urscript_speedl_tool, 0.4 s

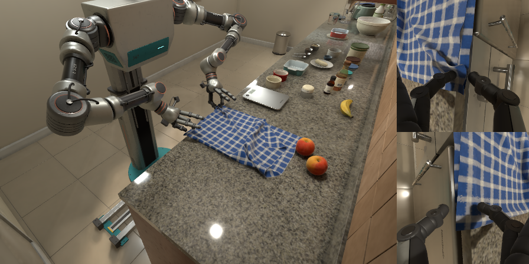R -49 647 776, 71 71 1, 63 -62 -47, 44, tips 0 -31 145, 23 103 129, 0 30 146, -23 103 129. L 104 655 964, 21 71 -67, -62 63 46, 17, tips 0 17 145, 23 -100 131, 0 -18 147, -23 -102 129. Base. Camera 1569, 0 65 76, 100 0 0

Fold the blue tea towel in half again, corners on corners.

speedl(in_tool([0.000, -0.001, 0.001, 0.00, 0.00, 0.00]), a=5) # right
rq_move(165) # right
set_thumb([0.000, 0.000, 0.000]) # right
set_index([0.000, 0.000, 0.000]) # right
set_middle([0.000, 0.000, 0.000]) # right
set_ring([0.000, 0.000, 0.000]) # right
speedl(in_tool([0.001, -0.014, -0.002, 0.00, 0.00, 0.00]), a=5) # left
rq_move(255) # left
set_thumb([0.000, -0.011, 0.000]) # left
set_index([0.000, 0.000, 0.000]) # left
set_middle([0.000, 0.004, 0.000]) # left
set_ring([0.000, 0.000, 0.000]) # left
set_base([0.000, 0.000, 0.000])
